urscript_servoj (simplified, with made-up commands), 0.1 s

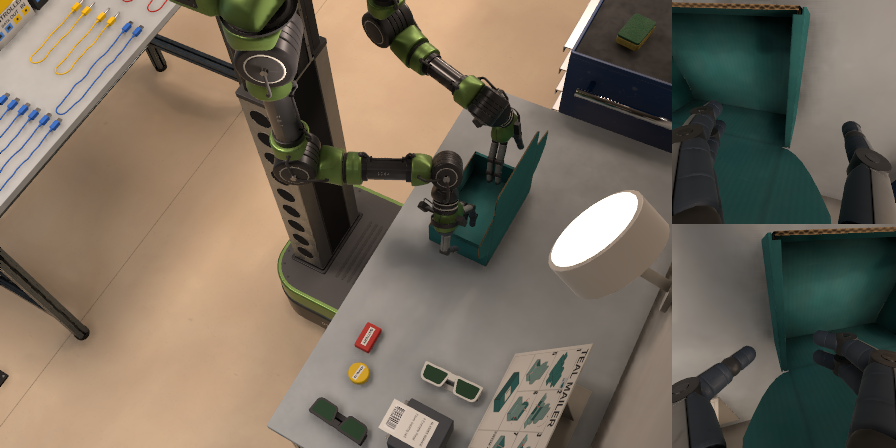R joints -25 -7 97 -31 -91 -60, 438 -105 105, 24 20 -95, -3 98 20, 60, tips 0 -39 138, 12 38 139, -12 38 139. L joints -17 -9 98 -31 -85 -69, 443 147 104, 23 -21 -95, 7 98 -20, 126, tips 0 75 146, 12 -74 146, -12 -73 147. Torso joints 807. Base. Camera 821 -954 1832, -34 37 -86, 85 51 -12
right: servoj([-0.4356, -0.1257, 1.6873, -0.5402, -1.5823, -1.0522])
right: rq_move(135)
right: set_thumb([0.000, -0.039, 0.138])
right: set_index([0.012, 0.038, 0.139])
right: set_middle([-0.012, 0.038, 0.139])
left: servoj([-0.3036, -0.1585, 1.7167, -0.5387, -1.4846, -1.2020])
left: rq_move(0)
left: set_thumb([0.000, 0.075, 0.146])
left: set_index([0.012, -0.074, 0.146])
left: set_middle([-0.012, -0.073, 0.147])
set_torso([0.807])
set_base([0.000, 0.000, 0.0000])

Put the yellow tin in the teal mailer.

right: rq_move(86)
right: set_thumb([0.000, -0.056, 0.145])
right: set_index([0.012, 0.053, 0.145])
right: set_middle([-0.012, 0.053, 0.146])
left: servoj([-0.3038, -0.1580, 1.7159, -0.5390, -1.4847, -1.2018])
left: set_middle([-0.012, -0.074, 0.147])
set_base([0.000, 0.000, -0.0003])
